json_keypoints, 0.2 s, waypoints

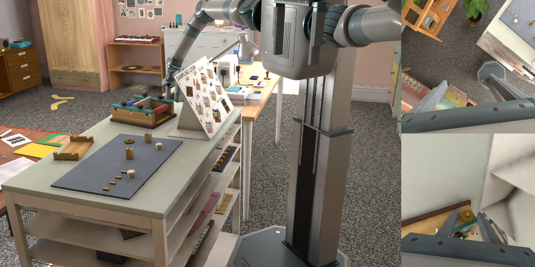R 304 -627 65, 37 70 -61, -49 70 51, 55. L 385 418 495, 0 0 -100, 0 -100 0, 128. Base. Camera 1022 1210 698, -40 -84 -38, -90 44 -2
{"right": {"points": [259.7, -711.6, 138.1, 322.8, -653.8, 46.0, 285.8, -601.1, 84.1]}, "left": {"points": [384.1, 418.5, 615.5, 384.6, 344.1, 495.7, 384.5, 492.1, 495.2]}, "base": [0.0, 0.0, 0.000]}

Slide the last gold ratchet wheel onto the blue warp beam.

{"right": {"points": [256.6, -724.2, 188.8, 314.2, -670.9, 90.6, 276.7, -616.9, 126.4]}, "left": {"points": [383.6, 418.6, 615.7, 384.1, 344.1, 496.0, 384.0, 492.1, 495.4]}, "base": [-0.1, -0.1, 0.000]}
